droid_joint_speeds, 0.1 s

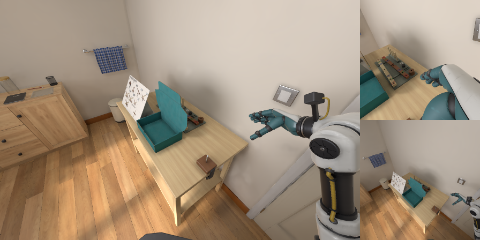R joints 29 32 132 54 -91 64, 487 -186 391, 16 71 -69, 98 -19 3, 96, tips 15 -12 123, 21 106 124, 4 106 125, -13 107 122, -28 104 102. Torso joints 398. Base. Head 10 38. Camera 82 11 712, 77 14 -63, 18 -98 -1

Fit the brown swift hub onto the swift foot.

[0.03, 0.02, 0.00, 0.09, -0.07, 0.13, 0.00, 0.000, 0.000, 0.000, 0.000, 0.000, 0.000, 0.000, 0.000, 0.000, 0.000, 0.000, 0.000, 0.000, 0.000, 0.000, 0.000, 0.000, 0.000, 0.00, 0.00, 0.00]
